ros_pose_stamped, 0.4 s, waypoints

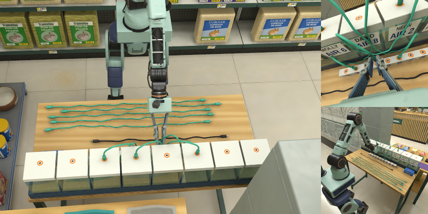R 649 61 910, 71 0 -71, 0 -100 0, 12. Camera 1407 -89 2280, -56 10 -82, 9 99 6
pose: {position: {x: 0.6485, y: 0.0613, z: 0.9098}, orientation: {x: -0.924, y: -0.001, z: -0.382, w: 0.001}}
gripper: {position: 0.0123}

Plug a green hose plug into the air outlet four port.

pose: {position: {x: 0.6489, y: 0.0626, z: 0.9012}, orientation: {x: -0.924, y: -0.001, z: -0.383, w: 0.001}}
gripper: {position: 0.0001}
